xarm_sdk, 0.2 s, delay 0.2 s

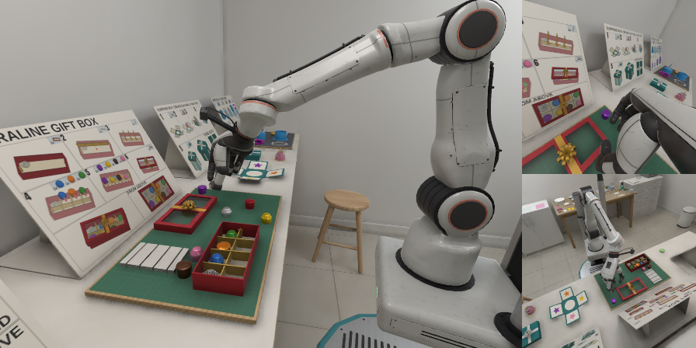R 668 68 69, 26 19 -95, 62 -79 1, 23, tips 23 35 155, 24 97 156, 9 62 105, -14 57 94, -30 56 84. Base. Camera 280 673 358, 34 -88 -33, -93 -37 3
arm.set_servo_cartesian([668.5, 67.7, 69.3, 179.6, -18.7, 38.2])
arm.set_gripper_position(141)
arm.move_thumb(23.4, 35.4, 154.8)
arm.move_index(23.7, 97.1, 156.5)
arm.move_middle(8.7, 61.5, 105.2)
arm.move_ring(-14.2, 56.7, 93.5)
arm.move_little(-30.5, 55.7, 84.2)
base.move(0.0, 0.0, 0.0)

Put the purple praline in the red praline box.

arm.set_servo_cartesian([722.1, 11.6, 51.8, 177.8, -21.5, 47.6])
arm.move_thumb(23.4, 35.2, 154.8)
arm.move_index(23.4, 97.1, 156.4)
arm.move_middle(8.4, 62.1, 104.5)
arm.move_ring(-14.3, 56.8, 93.3)
arm.move_little(-30.1, 55.6, 84.4)
base.move(-0.2, 0.0, 0.0)
